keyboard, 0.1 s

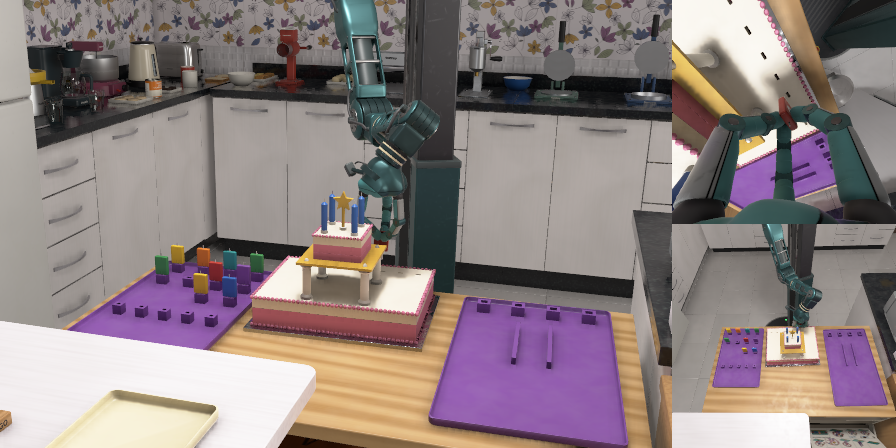R 97 503 1575, 1 100 6, 97 -2 25, 5, tips 0 -7 147, 15 8 152, -6 4 148. Base. Camera 653, 0 29 96, 100 -1 0

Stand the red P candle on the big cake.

> d20 f1 s4 z4
